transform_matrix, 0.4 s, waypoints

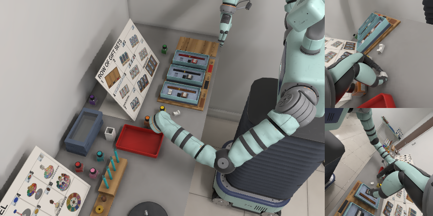R 358 -78 328, 0 0 -100, 9 100 0, 23, tips 12 15 105, 13 64 106, 5 36 62. L 527 210 13, 0 1 -100, -17 99 1, 4, tips 13 -27 104, 14 -51 105, 5 -37 57. Base. Camera 329 938 1142, 17 -58 -79, -96 -28 0
right matrix: -0.996 0.085 -0.002 0.358 0.085 0.996 0.002 -0.078 0.002 0.002 -1.000 0.328; gripper: 0.023; thumb: 0.012 0.015 0.105; index: 0.013 0.064 0.106; middle: 0.005 0.036 0.062
left matrix: -0.985 -0.171 -0.005 0.527 -0.171 0.985 0.005 0.210 0.004 0.006 -1.000 0.013; gripper: 0.004; thumb: 0.013 -0.027 0.104; index: 0.014 -0.051 0.105; middle: 0.005 -0.037 0.057
base: 0.000 0.000 0.000

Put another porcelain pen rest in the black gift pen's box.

right matrix: -0.996 0.094 -0.005 0.357 0.094 0.996 0.001 -0.078 0.005 0.001 -1.000 0.329; thumb: 0.014 0.013 0.105; index: 0.014 0.064 0.106; middle: 0.005 0.037 0.061
left matrix: -0.985 -0.171 -0.005 0.527 -0.171 0.985 0.005 0.210 0.004 0.006 -1.000 0.023; gripper: 0.000; thumb: 0.014 -0.038 0.101; index: 0.015 -0.040 0.102; middle: 0.005 -0.037 0.055
